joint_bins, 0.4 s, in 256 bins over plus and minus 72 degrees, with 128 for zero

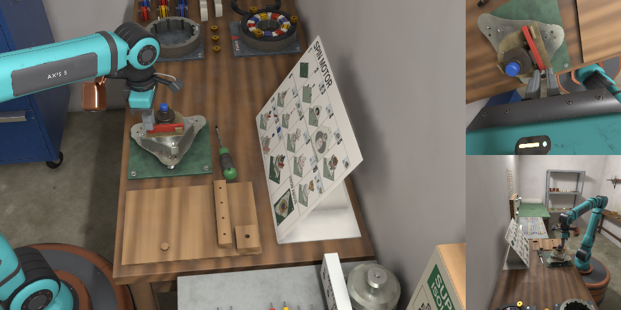R joints -14 -17 119 0 77 -136, 470 98 926, 0 0 -100, -50 -86 0, 13. Camera 233 -841 1801, 30 62 -73, 89 -46 -1

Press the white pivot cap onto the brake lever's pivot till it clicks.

128 128 128 128 129 128 52
